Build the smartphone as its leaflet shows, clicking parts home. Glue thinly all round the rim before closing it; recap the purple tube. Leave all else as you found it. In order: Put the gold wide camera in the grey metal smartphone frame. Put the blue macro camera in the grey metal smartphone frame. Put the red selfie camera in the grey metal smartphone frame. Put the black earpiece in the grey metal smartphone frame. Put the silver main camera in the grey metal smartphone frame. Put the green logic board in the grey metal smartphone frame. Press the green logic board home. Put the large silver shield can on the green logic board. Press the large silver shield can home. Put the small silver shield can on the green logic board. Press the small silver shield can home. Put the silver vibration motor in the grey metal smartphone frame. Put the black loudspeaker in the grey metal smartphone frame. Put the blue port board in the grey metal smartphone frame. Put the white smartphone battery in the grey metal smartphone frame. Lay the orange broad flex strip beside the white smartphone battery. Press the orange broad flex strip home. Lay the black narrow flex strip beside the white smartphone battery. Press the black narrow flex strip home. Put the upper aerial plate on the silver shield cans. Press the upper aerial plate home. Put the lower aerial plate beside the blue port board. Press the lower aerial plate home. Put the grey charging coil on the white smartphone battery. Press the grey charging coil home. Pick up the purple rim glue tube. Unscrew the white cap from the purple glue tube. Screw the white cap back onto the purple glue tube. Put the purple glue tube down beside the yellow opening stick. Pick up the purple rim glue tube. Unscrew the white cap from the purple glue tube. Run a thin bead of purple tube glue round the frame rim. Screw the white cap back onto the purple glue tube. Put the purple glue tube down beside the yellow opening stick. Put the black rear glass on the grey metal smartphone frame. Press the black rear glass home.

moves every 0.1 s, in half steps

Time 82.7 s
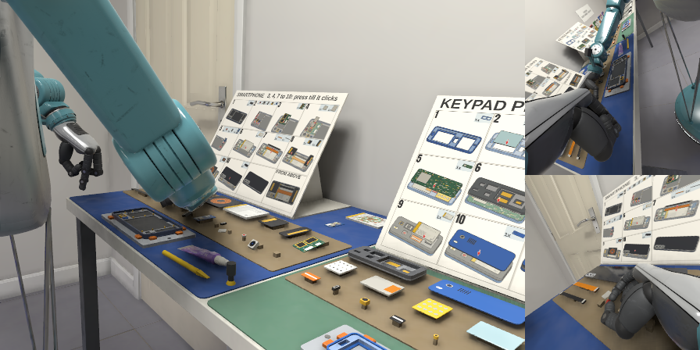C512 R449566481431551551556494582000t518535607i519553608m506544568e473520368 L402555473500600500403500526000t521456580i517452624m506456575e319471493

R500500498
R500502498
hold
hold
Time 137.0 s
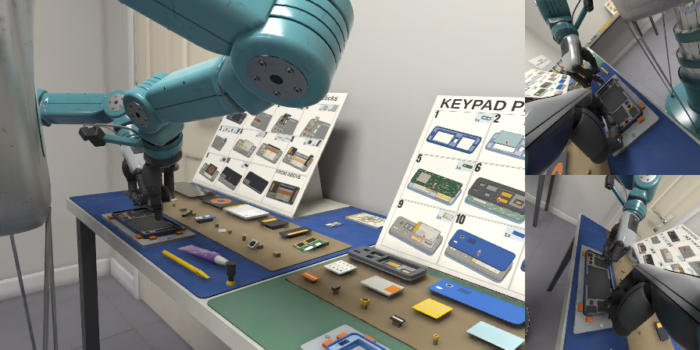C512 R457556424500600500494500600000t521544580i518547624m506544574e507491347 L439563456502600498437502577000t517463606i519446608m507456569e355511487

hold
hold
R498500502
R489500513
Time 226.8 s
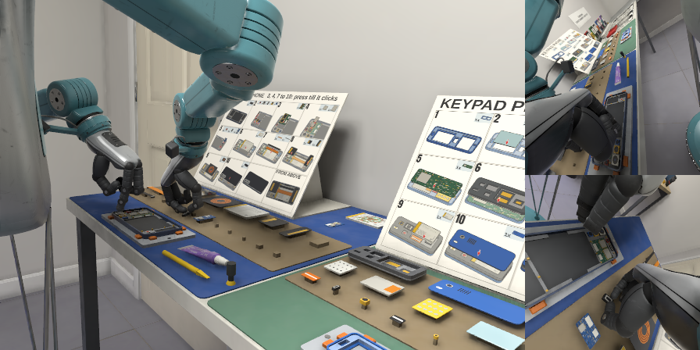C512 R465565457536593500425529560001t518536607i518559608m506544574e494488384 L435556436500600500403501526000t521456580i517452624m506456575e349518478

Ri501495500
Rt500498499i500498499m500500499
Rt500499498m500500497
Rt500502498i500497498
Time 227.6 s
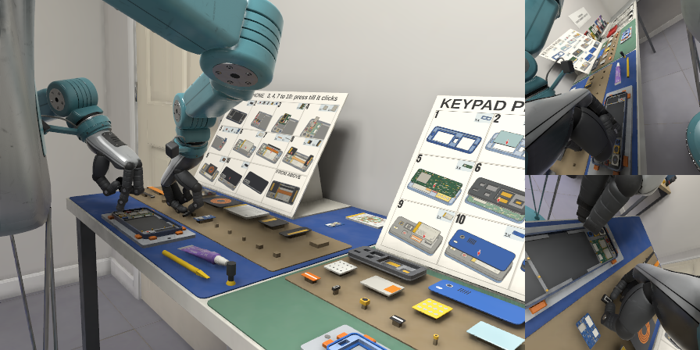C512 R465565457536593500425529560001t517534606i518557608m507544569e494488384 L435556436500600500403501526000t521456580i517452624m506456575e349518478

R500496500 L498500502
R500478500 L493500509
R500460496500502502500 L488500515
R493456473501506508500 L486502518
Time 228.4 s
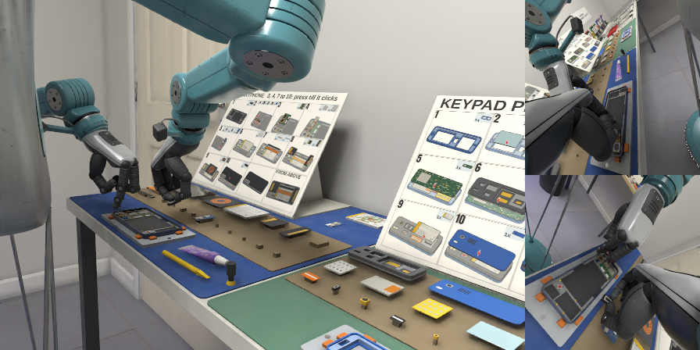C512 R460556440518598500429513569001t517534606i518557608m507544569e504486368 L432556440501600500403501526000t521456580i517452624m506456575e345515481

R475502400503520532500e527522389
R479510414503518528500
R483520431502514524500
R490530461 L500500502
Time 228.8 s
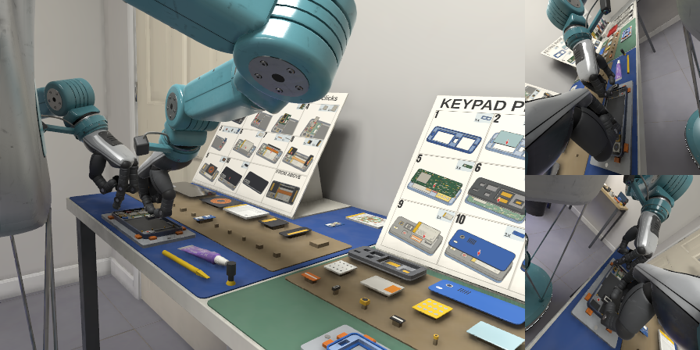C512 R455559423500600501437499577001t517534606i518557608m507544569e508490348 L432556440501600500403501526000t521456580i517452624m506456575e345515481

R496534484500502504500
R500524498
hold
R500502500
hold
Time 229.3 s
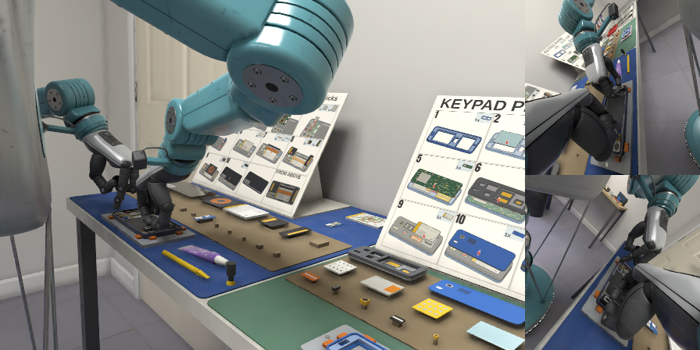C512 R455563422499600501437499577001t517534606i518557608m507544569e507493345 L432556440500600500403501526000t521456580i517452624m506456575e345515481

hold
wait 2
R500506500499502506500
R500510502499502512500
R502508500499502510500
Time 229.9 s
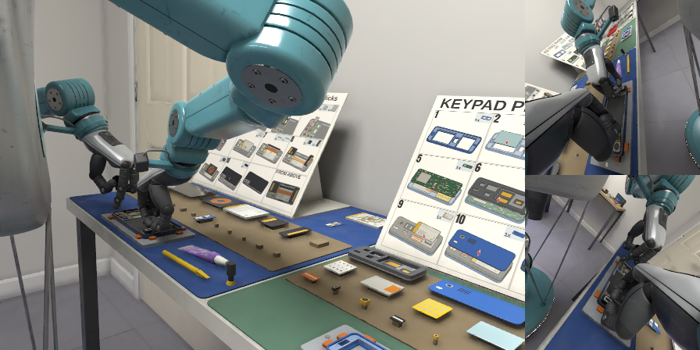C512 R455564422495600500437497578001t517534606i518557608m507544569e507493345 L432556440500600500403501526000t521456580i517452624m506456575e345515481

hold
R500500500
hold
hold
Rt500501500i500499500
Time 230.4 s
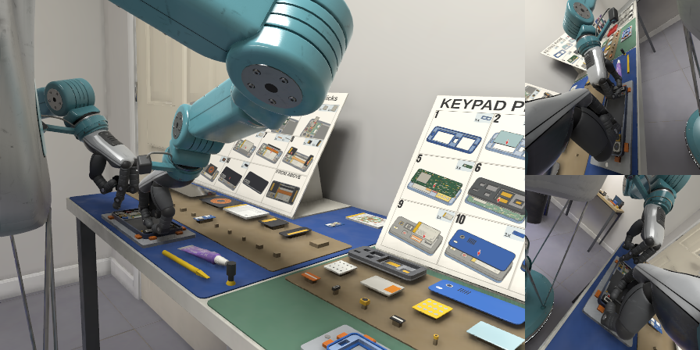C512 R455564422493600500438496578001t517534606i518557608m507544569e507493345 L432556440500600500403501526000t521456580i517452624m506456575e345515481

Rt500499500i500499500
Ri500501500
Rt500498500i500502500
Rt500497500i499504500
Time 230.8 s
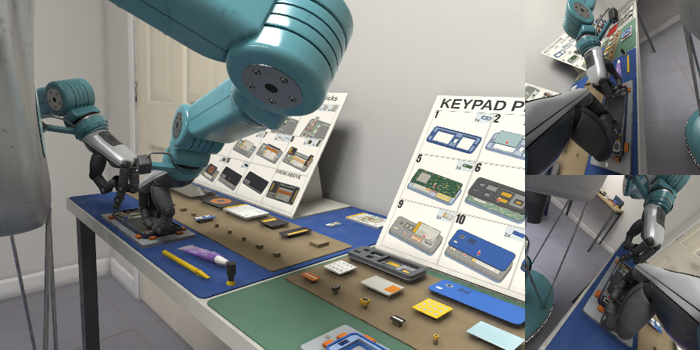C512 R455564422493600500438496578003t517533606i518558608m507544569e507493345 L432556440500600500403501526000t521456580i517452624m506456575e345515481

Rt500499500i499504500m500500502
Rm500499503
Rm500499504
hold
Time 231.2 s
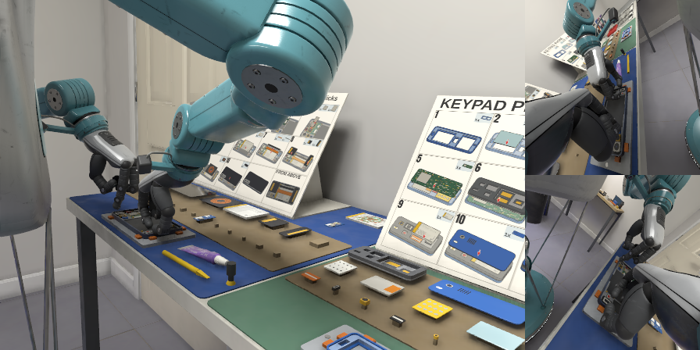C512 R455564422493600500438496578005t517532606i518562608m507543571e507493345 L432556440500600500403501526000t521456580i517452624m506456575e345515481

Rm500500502
Rm500501502
hold
R500492500
R500480500
R500472500
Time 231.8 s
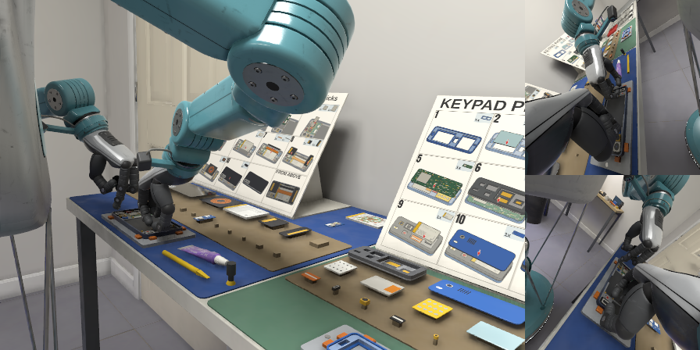C512 R455562422493600500438496578005t517532606i518562608m507544574e507492345 L432556440500600500403501526000t521456580i517452624m506456575e345515481

R500470500
R500476500
hold
hold
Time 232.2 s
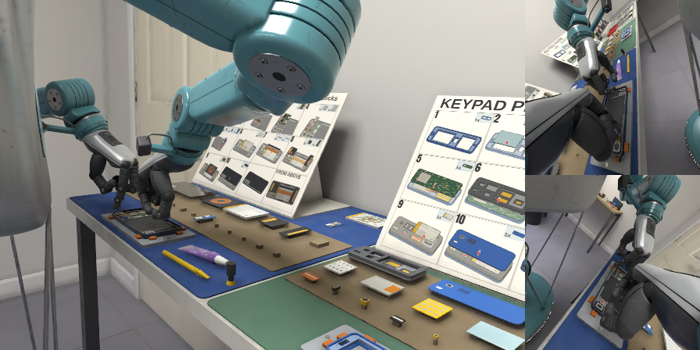C512 R455558422494600500438496578005t517532606i518562608m507544574e508490345 L432556440500600500403501526000t521456580i517452624m506456575e345515481

hold
hold
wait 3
R512498515t500495501i500504500
R524498534500500498500 L502500502
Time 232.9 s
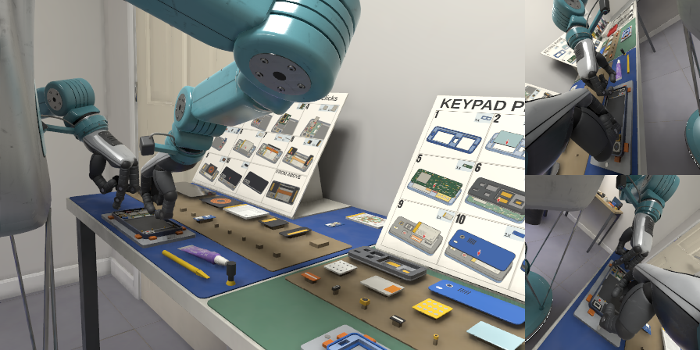C512 R457557424494600500438496578009t517530607i518564608m507544574e508490345 L432556440500600500403501526000t521456580i517452624m506456575e345515481

R536496553502500496500t500496500 L519500506
R545496564502498496500 L537500510500500502500
R554496575502498496500e496484557 L543500512
R556496579502498496500 L537500510
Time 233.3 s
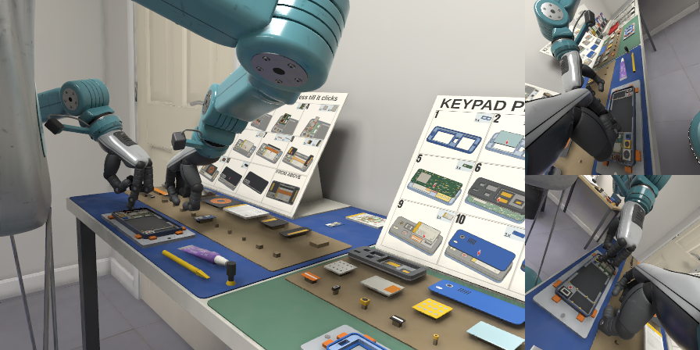C512 R466557438497600501437497577012t517528606i518566608m507544574e508488355 L439556442499600500403499526000t521456580i517452624m506456575e351517481

R552496573502498496500 L521500508
R544502560500500496500 L508500503
R528514537
R512526517502500498500
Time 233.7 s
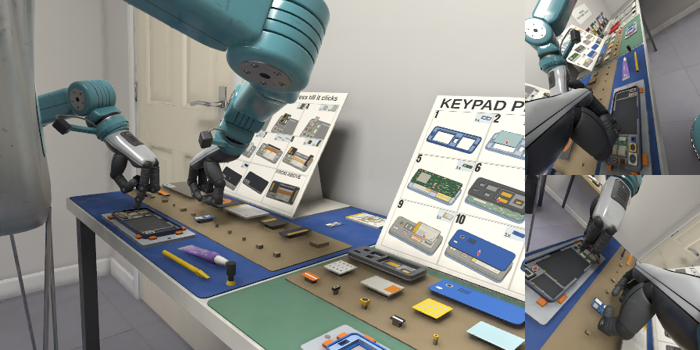C512 R474558449498600501436498577012t517528606i518566608m507544574e504488365 L441556443499600500403500526000t521456580i517452624m506456575e354517481

R502520504502500498500
hold
hold
hold
hold
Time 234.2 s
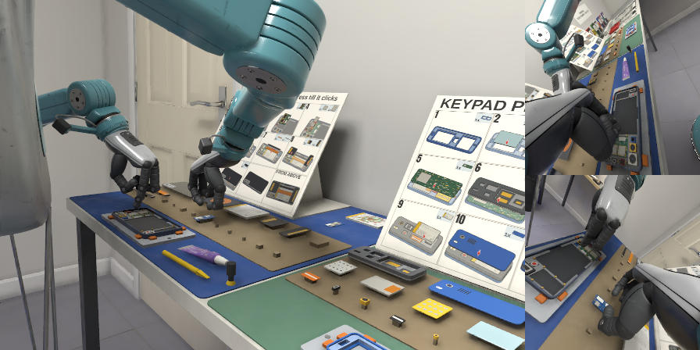C512 R474560449499600501436498577012t517528606i518566608m507544574e503490365 L441556443500600500403500526000t521456580i517452624m506456575e353517481

hold
hold
R500514500
R500526500
R500528500
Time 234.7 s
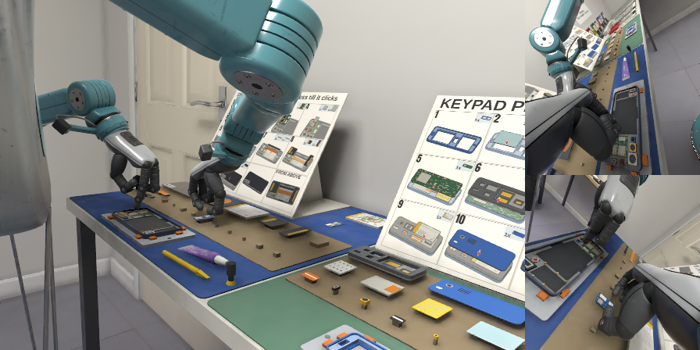C512 R474564449499600501436498577012t517528606i518566608m507544574e503491365 L441556443500600500403500526000t521456580i517452624m506456575e353517481

R500522500
R500512500
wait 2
Rt500503500i500497500
Rt500505500i500495500
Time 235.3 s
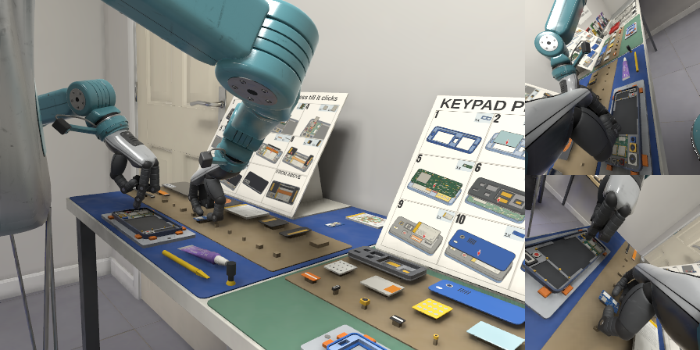C512 R474566449499600501436498577012t517528606i518565608m507544574e502493366 L441556443500600500403500526000t521456580i517452624m506456575e353517481

Ri500495500
Ri500495500
Rt500498499i500499499
Rt500500499i500497498m500500498
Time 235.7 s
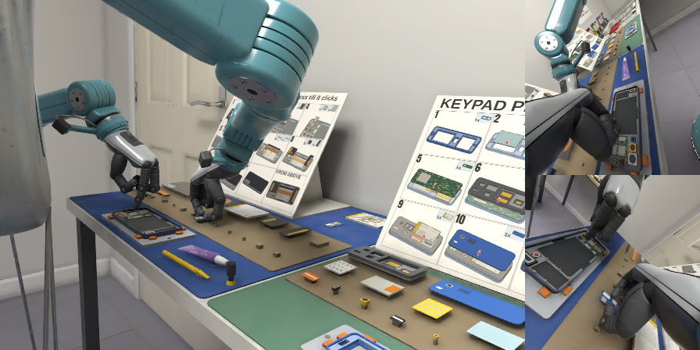C512 R474566449499600501436498577007t517530606i518561608m507544574e502493366 L441556443500600500403500526000t521456580i517452624m506456575e353517481

R500502500m500500497
Rt500502499i500498499m500500497
Rm500500497
Rm500500497
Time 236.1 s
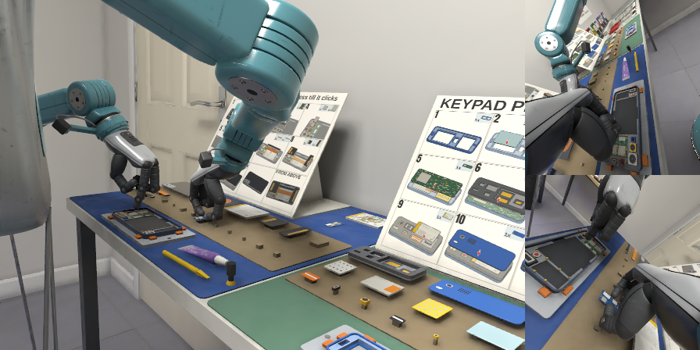C512 R474566449499600501436498577007t517531606i518561608m507544570e502493366 L441556443500600500403500526000t521456580i517452624m506456575e353517481

hold
hold
R500480500 L493500509
R498460496 L486498518
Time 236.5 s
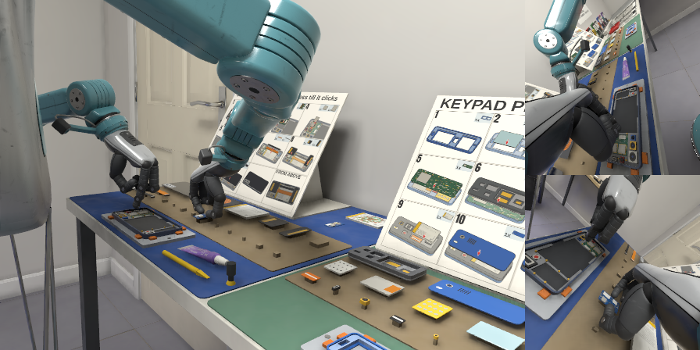C512 R474563449499600501436498577007t517531606i518562608m507544569e502493365 L440556444500600500403500526000t521456580i517452624m506456575e353517481

R486452477e524466479 L484498520
R469458455e529466465 L486500516
R455474432 L493500509
R448492423
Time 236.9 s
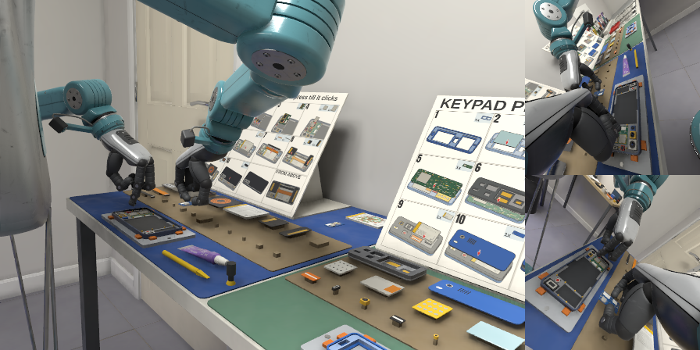C512 R467556439500600502437499577007t517531606i518562608m507544569e507487358 L438556447500600500403500526000t521456580i517452624m506456575e349514483

R450510427
R460524442
R476532466
R491532487
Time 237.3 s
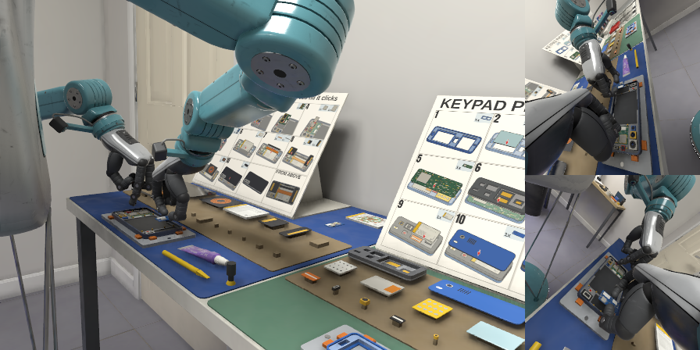C512 R460561428499600501437498577007t517531606i518562608m507544569e508489350 L438556447500600500403500526000t521456580i517452624m506456575e349514483

R500522498
hold
hold
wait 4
R498504500498502502500
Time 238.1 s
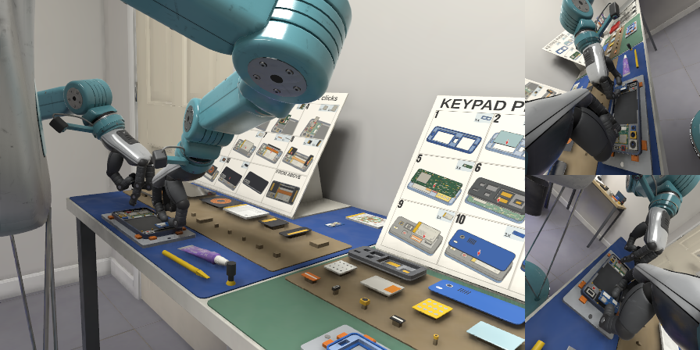C512 R460563428499600501436498577007t517531606i518562608m507544569e507491350 L438556447500600500403500526000t521456580i517452624m506456575e349514483

R498510500496502504500
R500508500498502504500
hold
hold
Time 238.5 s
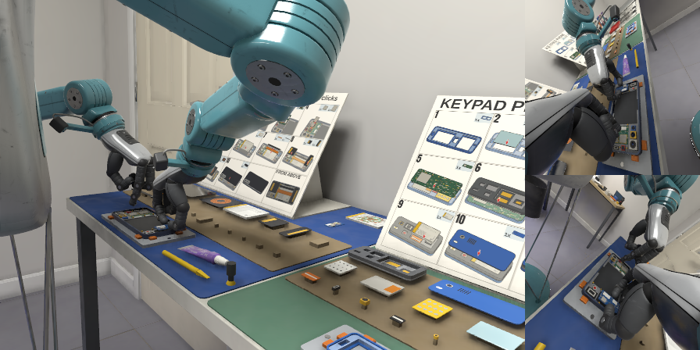C512 R460564428497600500438498578007t517531606i518562608m507544569e507491350 L438556447500600500403500526000t521456580i517452624m506456575e349514483

hold
Rt500501500i500498500
Rt499500500i500499500
Rt500499500i500501500
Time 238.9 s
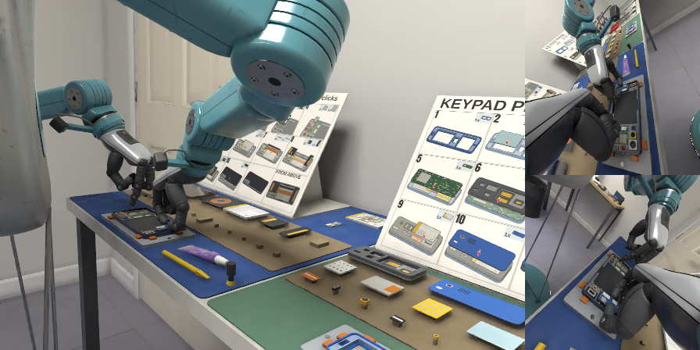C512 R460564428497600500438498578007t517531607i518561609m507544569e507491350 L438556447500600500403500526000t521456580i517452624m506456575e349514483

Rt500498500i500502499
Rt500497500i500503500
Rt500498500i499504500m500500502
Rm500500504
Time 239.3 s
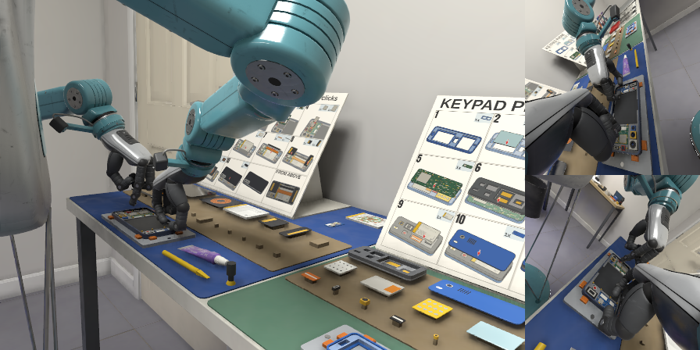C512 R460564428497600500438498578012t517528606i517565608m507544570e507491350 L438556447500600500403500526000t521456580i517452624m506456575e349514483

Rm500500504
Rm499500503
hold
Rm500500501
Rm500500501
R498494500
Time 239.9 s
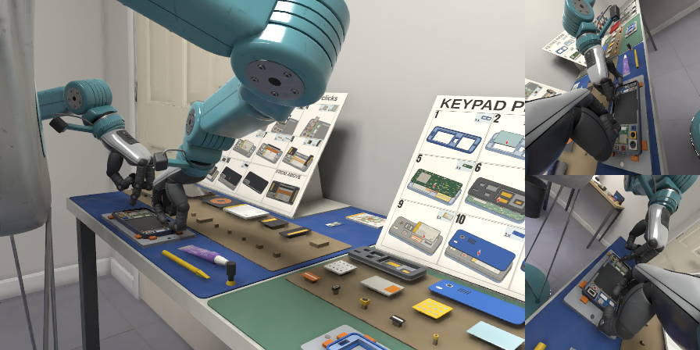C512 R460564428497600500438498578012t517528606i517566608m506544574e507491350 L438556447500600500403500526000t521456580i517452624m506456575e349514483

R498482500
R500472500
R502468500
R500476500
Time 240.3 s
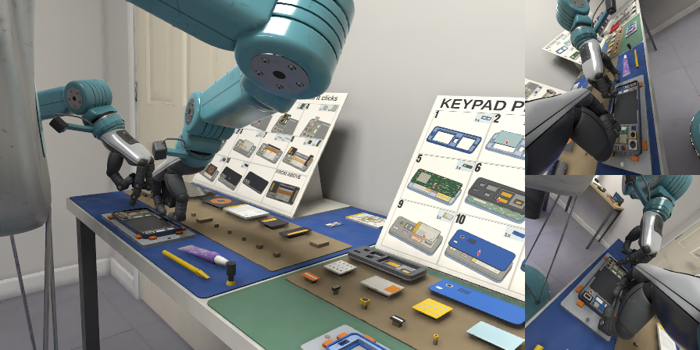C512 R460559428497600500437498578012t517528606i517566608m506544574e508489350 L438556447500600500403500526000t521456580i517452624m506456575e349514483

R500488500
Re502492504
hold
hold
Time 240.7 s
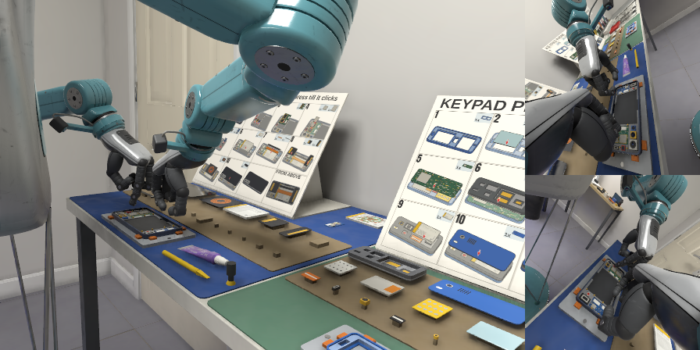C512 R460557428497600500438498578012t517528606i517566608m506544574e509488350 L438556447500600500403500526000t521456580i517452624m506456575e349514483

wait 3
Rt500500501i500501502
Rt501494509i499508510
Rt501480517i497523517
Rt501470516i498531513
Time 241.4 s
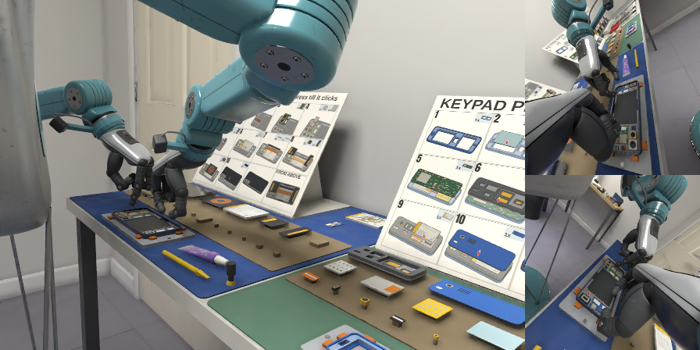C512 R460558428497600500438498578024t518521616i516577620m506544574e509488350 L438556447500600500403500526000t521456580i517452624m506456575e349514483

Rt500470508i500526505
Rt499479501
Rt497490499i501507499
Rt497494499i500504499
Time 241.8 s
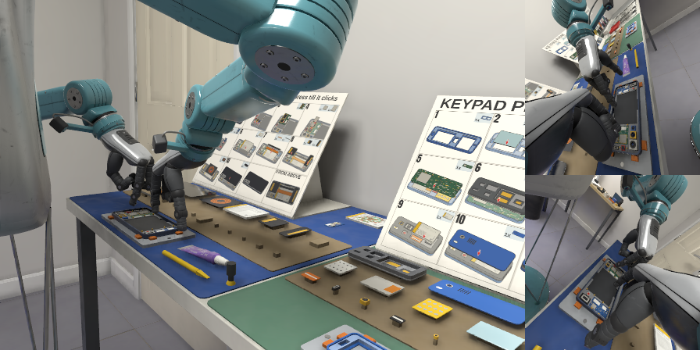C512 R460558428497600500438498578069t517490624i515604624m506544574e509488350 L438556447500600500403500526000t521456580i517452624m506456575e349514483

hold
hold
R507500505500508500500t500509501i500495501 L485500512
R513498513500516500500t500514502i500489502 L470500523
R518496518498524500500t500513501i500489501 L459500534
